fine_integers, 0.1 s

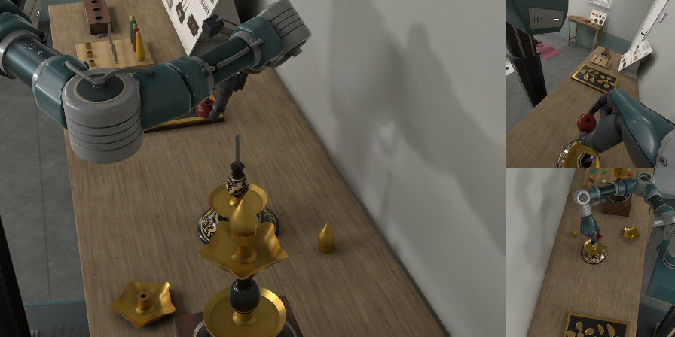R 420 -153 252, -37 -9 -93, -25 97 1, 22, tips 15 21 124, 15 72 125, 7 45 63, -10 42 56, -22 42 51. Base. Camera 402 -1246 888, 7 81 -58, 100 -8 0
41994,-15344,25226,3514,-27351,599,2199,1523,2130,12433,1471,7178,12545,664,4481,6297,-1049,4226,5604,-2210,4210,5064,0,0,0

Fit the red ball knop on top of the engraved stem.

43712,-16488,25081,3514,-27346,603,663,1726,3939,12026,1703,5434,12142,666,4489,6298,-1071,4247,5592,-2169,4211,5048,0,0,-3
